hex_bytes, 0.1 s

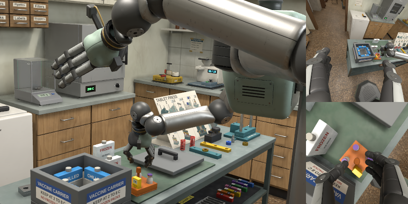R -31 546 1457, 1 94 34, 100 0 -2, 42, tips 0 -31 145, 23 29 147, 0 29 147, -23 29 147. L -143 111 884, -45 52 72, 79 -14 59, 126, tips 0 76 145, 23 -74 147, 0 -74 147, -23 -74 147. Base. Camera 678, 1 20 98, 100 -5 0

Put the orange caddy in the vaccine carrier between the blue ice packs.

7E37FB84F800800800B3580081B8018007CA8008007CA8008007CA800800800800800800800000800800800800800800800800800800800800800800800
